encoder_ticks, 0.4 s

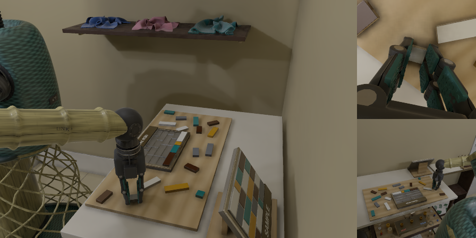R joints 128 64 42 121 -82 -71 -59, 610 -357 37, -1 1 -100, 95 30 -1, 22. Torso joints 586. Base. Camera 835 -987 617, -12 88 -46, 99 13 -2
3506,2773,2527,3421,1120,1235,1376,22,586,0,0,2048

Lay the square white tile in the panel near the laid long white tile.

3533,2753,2538,3422,1154,1217,1404,18,586,0,0,2048
